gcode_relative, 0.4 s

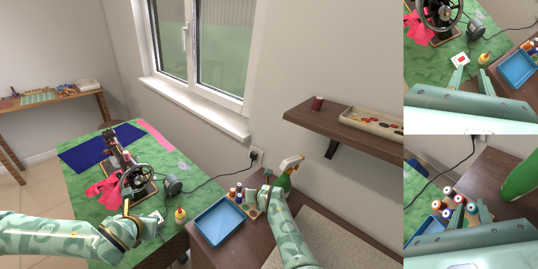R 643 -28 858, 63 18 -75, 27 -96 -1, 31. L 378 283 946, 66 14 -74, 21 -98 -1, 34. Base. Head 18 34. Camera 125 28 1476, 79 26 -56, 31 -95 0

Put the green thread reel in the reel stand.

T1 G91 G1 X-7.4 Y-1.1 Z13.6 A0.0 B0.0 C0.0 S30.6
